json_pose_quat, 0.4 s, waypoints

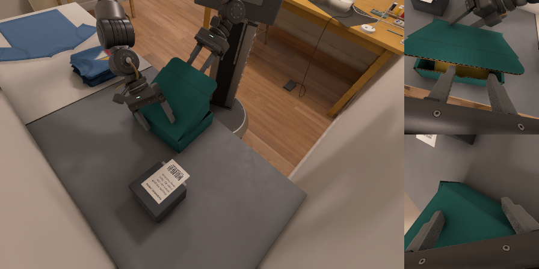R 679 -65 77, 23 60 -76, 30 -79 -54, 91. L 464 -26 173, 72 -27 -64, -35 -94 -1, 50. Base. Camera 1035 168 625, -56 -13 -82, -36 93 10
{"right": {"position": [0.679, -0.065, 0.077], "rotation": [0.306, -0.933, -0.108, -0.157], "gripper": 0.091}, "left": {"position": [0.464, -0.026, 0.173], "rotation": [0.073, 0.891, -0.164, 0.417], "gripper": 0.050}, "base": [0.000, 0.000, 0.000]}

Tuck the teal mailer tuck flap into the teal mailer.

{"right": {"rotation": [0.305, -0.933, -0.108, -0.157]}, "left": {"position": [0.464, -0.027, 0.179]}}
